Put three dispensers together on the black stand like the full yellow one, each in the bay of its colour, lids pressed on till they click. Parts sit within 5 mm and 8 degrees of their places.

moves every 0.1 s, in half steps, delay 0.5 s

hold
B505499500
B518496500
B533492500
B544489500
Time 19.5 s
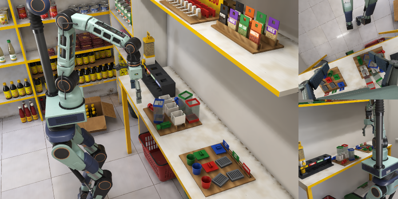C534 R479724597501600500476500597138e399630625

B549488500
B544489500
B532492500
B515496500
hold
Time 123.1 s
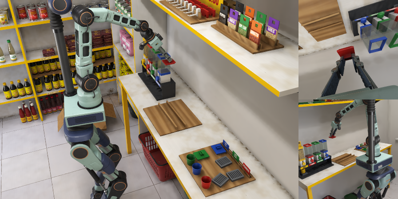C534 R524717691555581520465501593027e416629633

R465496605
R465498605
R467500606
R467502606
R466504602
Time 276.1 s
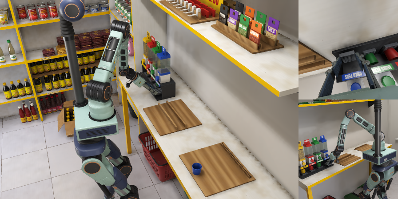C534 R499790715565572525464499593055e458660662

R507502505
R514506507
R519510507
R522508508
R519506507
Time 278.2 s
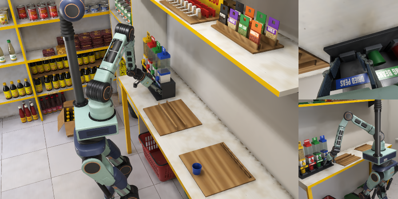C534 R511794720565572524465500594067e462664664

R523492394500526494500
R531494391499526496500
R536494394499526496500
R543492396499526493500
R546494396499526493500
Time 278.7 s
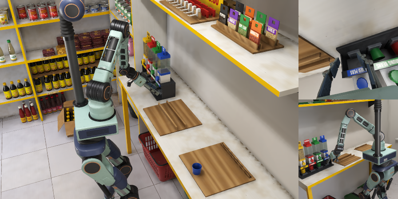C534 R502787708569570518476499597067e457658661

R546494396499528496500
R544494397499526496500
R544494397498526494500
R546494396498528494500
R543494396498528494500
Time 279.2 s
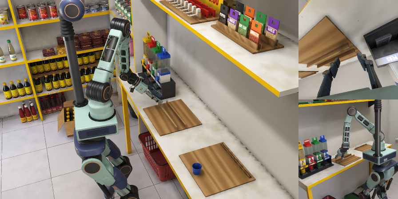C534 R511785680575567501499499600067e459654656

R540494396498526494500
R539496394498526494500
R539496394498528494500
R538494395496528495500
R535492392495528494500
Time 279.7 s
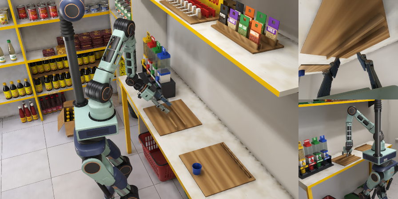C534 R521784654576563484521499598067e465653651

R533492394495526494500e538508471
R531494393496526495500e538508468
R531494393496526495500
R529494392496526495500
R528494393496526495500
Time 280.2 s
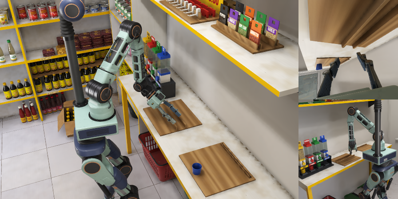C534 R533782622571559462547500588067e474654645

R525494393496526495500
R525496393496526495500
R524496391495526497500
R521494391496524498500
R519494392496522498500
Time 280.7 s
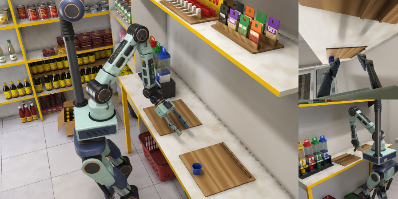C534 R542781593562554443567500574067e484656637

R519496392495522497500
R516500395495524497500
R515504412496522498500
R508514441497520497500
R502516472497514497500
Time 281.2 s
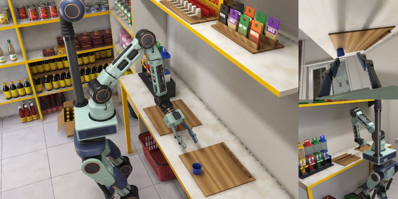C534 R548779563548550428583500556067e494660628

R501508492
hold
R500500500500500500500
R500500500
hold
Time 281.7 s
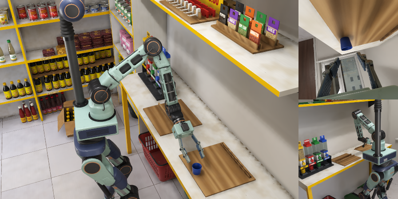C534 R552780538533546418593500537067e503668620

R503510503
R509530505
R511546504500498500500
R507556502
R501552502
R500540500
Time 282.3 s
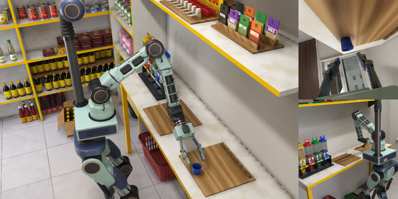C534 R552781537531545416594500534067e504670620

R500524500
R500510500
hold
hold
R500500500500500500474
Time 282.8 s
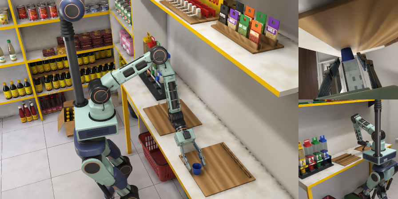C534 R554793538531545416594500535067e509680621

hold
hold
hold
hold
hold
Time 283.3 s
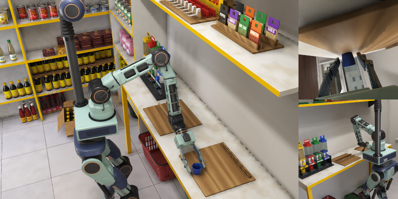C534 R554796538532545417594500535067e511683621

R500494500
R500484500
R500472500
R500466500
R500472500
R500486500
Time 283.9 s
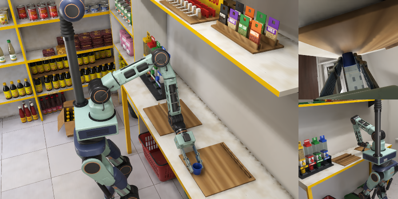C534 R554796538531545417594500535042e511683621

hold
hold
R497490515500492500500
R494480536500484500500
R488480567500478500500
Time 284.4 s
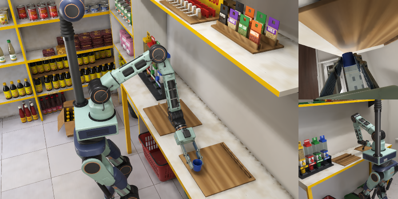C534 R554789538532545417594500535042e508677621

R484490589500476500500
R480494603500476500500
R478496607500478500500
R475498607500478500500
R477500606500476500500
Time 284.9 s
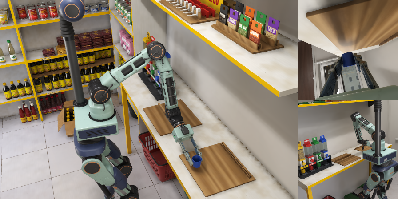C534 R553786543538545419591500542042e506674623

R474498606500474500500e468490540
R472498604499476498500
R472498604500476500500
R471500605500474500500
R470500604500474500500
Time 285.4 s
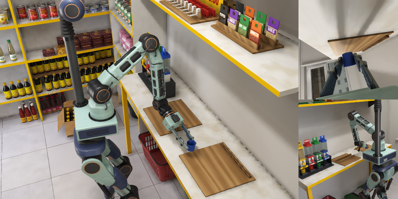C534 R547785572555546430579499562042e497668635

R467502604500474500500
R467500604500474500500
R466500602500474500500
R464500603500474500500
R463498602500474500500
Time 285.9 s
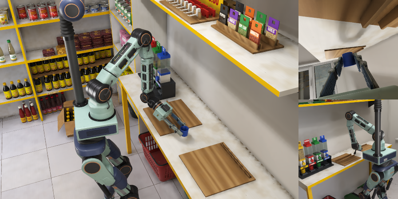C534 R540785600570545445562499579042e487666647

R461500603500474500500
R460500602500474500500
R459500600500474500500
R456498603500474500500
R454500604500474500500
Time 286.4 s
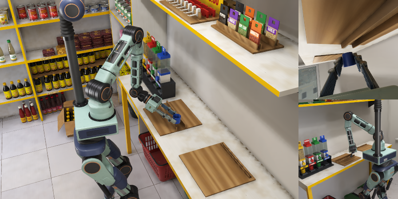C534 R530785629582545464541499591042e475665657

R455500598500474500500
R453502597500474500500
R450502599501472502500
R450504599500474500500
R452506598500474500500
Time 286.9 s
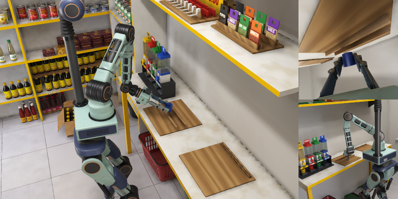C534 R519784657588545484518500598042e463665664

R453510600500474500500
R456512600501476502500
R461516600501476502500
R470518595500474500500
R488516573500476500500e503520510
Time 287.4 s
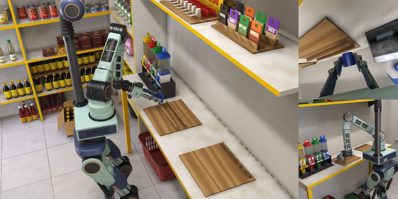C534 R507785681589545504496500600042e453666669

R501514548500480500500
R508508525501488502500
hold
hold
hold
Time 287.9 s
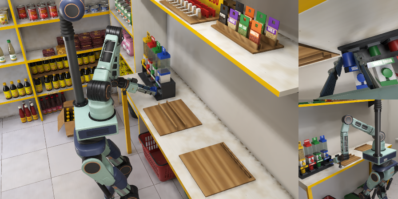C534 R496789710585545525471500596042e447671674

R510500502
R521502506502500499500
R533504511
R543504516
R548500520
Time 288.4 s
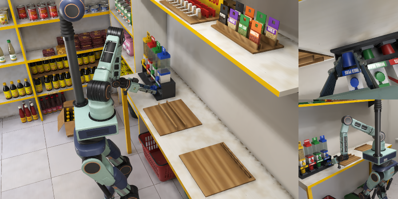C534 R497790715583546532465500594042e448673675

R549500519
R544500518
R536500514
R525502508
R512502505
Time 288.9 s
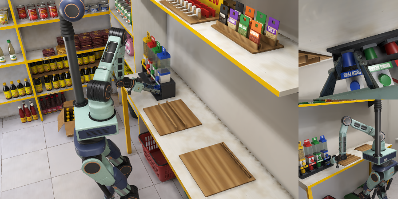C534 R505791717584545532465499594042e451674675

R504504502
R500504500
hold
hold
hold
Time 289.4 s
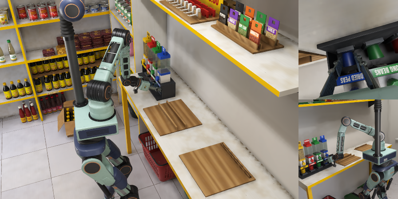C534 R515791721584545532465499594042e456675674

R500502500500500500517
hold
R500500500
hold
R496498498
R477496491
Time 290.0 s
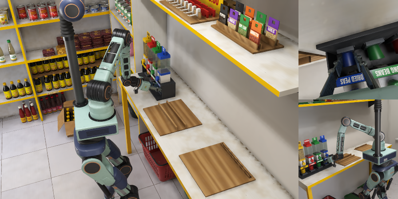C534 R515791721584545532465499594043e457676674

R453492482
R438488476
R433488473500500500520
R434482474
R441470476
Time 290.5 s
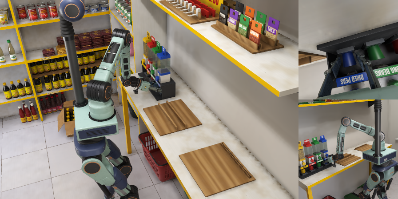C534 R514791721584545532465499594060e456676674

R459448482
R475432489
R481432493
R481446493
R488470495
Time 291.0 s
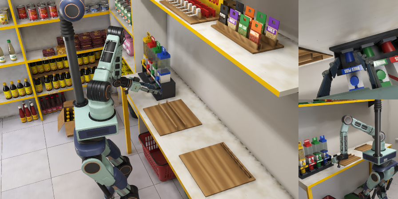C534 R497788714583545532464499593074e449671674

hold
hold
hold
hold
hold
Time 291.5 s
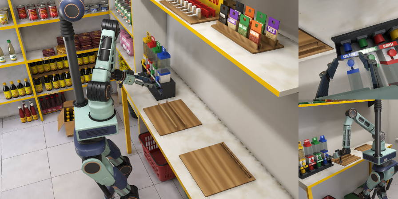C534 R490772711583545532464499593080e444658665

hold
hold
hold
hold
hold
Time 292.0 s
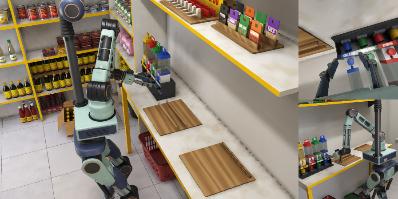C534 R490772711583545532465499593080e443657664

hold
hold
hold
hold
hold
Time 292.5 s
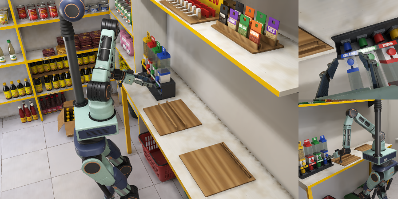C534 R490772711583545532465499593080e443657664

done
